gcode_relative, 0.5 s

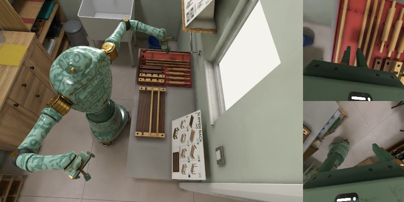R 403 -423 310, 0 0 -100, 0 -100 0, 110. L 333 686 95, 33 16 -93, 45 -89 1, 18. Base. Camera 718 -326 1297, -19 38 -90, 86 51 3

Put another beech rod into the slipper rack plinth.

T2 G91 G1 X-7.4 Y23.4 Z-17.2 A0.2 B-0.1 C0.7 S18.4
